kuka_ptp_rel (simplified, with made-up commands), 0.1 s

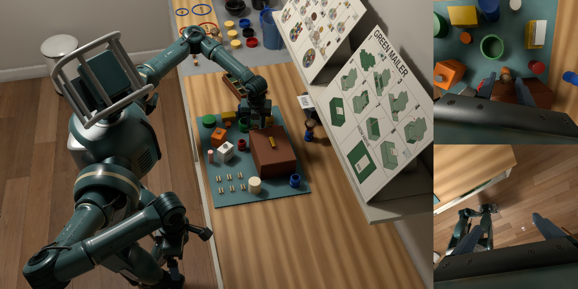R joints 35 113 -11 130 -59 97 -148, 259 -372 1119, 0 0 -100, 0 -100 0, 110. L joints 103 53 -112 99 -89 81 -50, 475 304 941, 1 12 -99, 100 -7 0, 42. Torso joints 400. Base. Camera 430 -1031 2242, -6 68 -73, 100 4 -4

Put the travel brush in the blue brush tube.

L: PTP_REL {A1 -0.54, A2 -0.12, A3 -0.15, A4 -0.17, A5 -0.36, A6 -0.54, A7 0.08}
